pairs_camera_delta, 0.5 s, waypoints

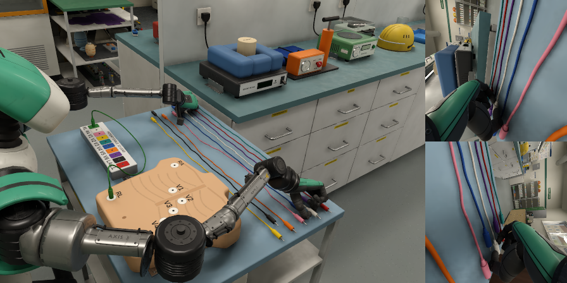R 284 206 977, 42 90 11, 65 -39 66, 6, tips 18 32 106, 18 62 108, 7 43 74, -10 40 66, -21 39 59. L -117 -124 1460, -32 28 91, -90 21 -38, 3, tips 17 -34 106, 18 -60 107, 6 -43 74, -10 -40 66, -21 -39 60. Base. Camera 1523, 5 -84 -53

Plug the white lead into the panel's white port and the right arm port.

R: position x=+1 y=+3 z=+2 rotation rx=-0.2 ry=+0.0 rz=+0.1 grip=-6 thumb thumb_x=+0 thumb_y=+5 thumb_z=-2 index index_x=+1 index_y=-6 index_z=-2 middle middle_x=+0 middle_y=+0 middle_z=-1 ring ring_x=+0 ring_y=+1 ring_z=-1 little little_x=+0 little_y=+0 little_z=+0 | L: position x=-1 y=+2 z=+4 rotation rx=+0.0 ry=-0.3 rz=+0.2 grip=-3 thumb thumb_x=+1 thumb_y=-10 thumb_z=-4 index index_x=+2 index_y=+10 index_z=-4 middle middle_x=+0 middle_y=+0 middle_z=-3 ring ring_x=+0 ring_y=+0 ring_z=-3 little little_x=+1 little_y=+0 little_z=-3 | base forward=+0 left=+0 turn_left=+0.0
